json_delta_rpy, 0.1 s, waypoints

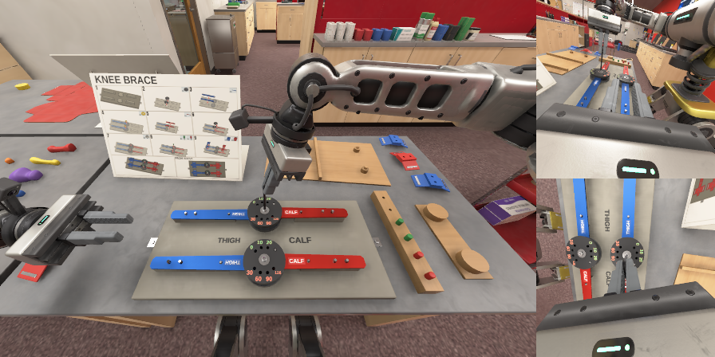R 364 -1 140, -7 27 -96, 97 25 0, 4. L 269 260 143, 0 -100 0, -100 0 0, 23. Base. Head 0 47. Camera 119 0 427, 68 0 -73, 0 -100 0

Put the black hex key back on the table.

{"right": {"position": {"x": 0.0, "y": 0.0, "z": 5.0}, "rotation": {"roll": -0.1, "pitch": 0.0, "yaw": 0.1}, "grip": 0.00}, "left": {"position": {"x": -0.3, "y": -0.2, "z": -0.3}, "rotation": {"roll": 0.2, "pitch": -0.2, "yaw": 0.2}}, "head": {"pan": -0.1, "tilt": -0.4}}
